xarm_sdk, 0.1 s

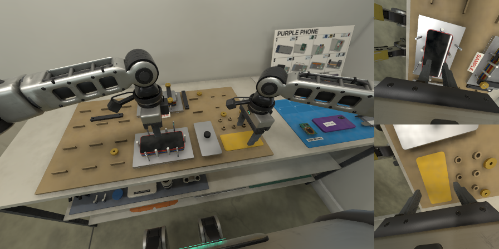R 385 -276 64, -1 0 -100, 100 0 -1, 80. L 410 34 117, 0 0 -100, 100 0 0, 27. Base. Head -10 50. Camera 116 -13 476, 63 -11 -76, -17 -99 0
right.set_servo_cartesian([385.5, -275.6, 64.1, -179.7, -0.1, 90.2])
right.set_gripper_position(622)
left.set_servo_cartesian([409.7, 34.1, 116.6, -179.9, 0.1, 90.0])
left.set_gripper_position(209)
base.move(0.0, 0.0, 0.0)
head.move(-9.7, 49.9)

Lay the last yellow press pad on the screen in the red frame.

right.set_servo_cartesian([385.4, -275.5, 36.8, -180.2, 0.0, 90.2])
left.set_servo_cartesian([440.2, 71.1, 129.4, -179.8, 0.0, 90.6])
